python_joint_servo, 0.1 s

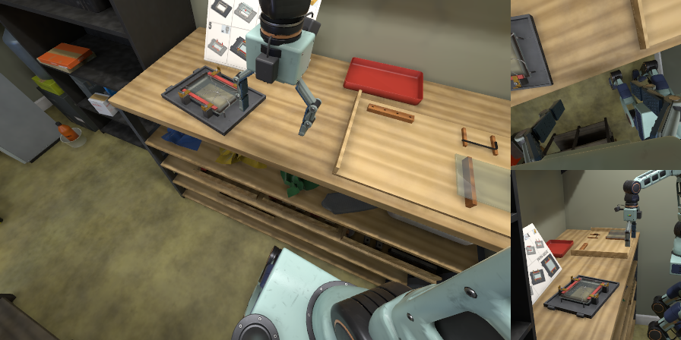R joints -48 5 1 102 0 73 49, 300 312 1051, 0 0 -100, 0 -100 0, 138. Torso joints 271. Base. Head 30 58. Camera -20 169 1393, 46 27 -85, 51 -86 0
arm.servo_j([-0.835, 0.093, 0.026, 1.776, -0.003, 1.272, 0.861])
arm.gripper.move(0.138)
torso.move(0.271)
base.move(0.000, 0.000, 0.000)
head.move(0.530, 1.014)

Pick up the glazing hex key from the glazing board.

arm.servo_j([-0.834, 0.094, 0.025, 1.774, -0.002, 1.273, 0.859])
base.move(0.007, -0.029, 0.019)
